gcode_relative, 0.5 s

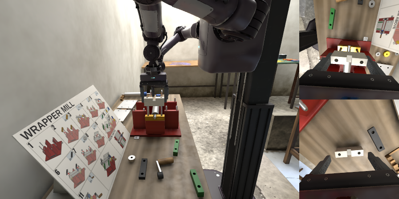R 335 -316 71, -1 0 -100, 83 -56 0, 105. L 350 69 188, 0 0 -100, 100 0 0, 92. Base. Camera 306 763 440, 9 -94 -34, -100 -8 -4

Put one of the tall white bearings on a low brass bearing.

T2 G91 G1 X0.3 Y0.5 Z-8.4 A0.0 B0.0 C0.0 S79.1
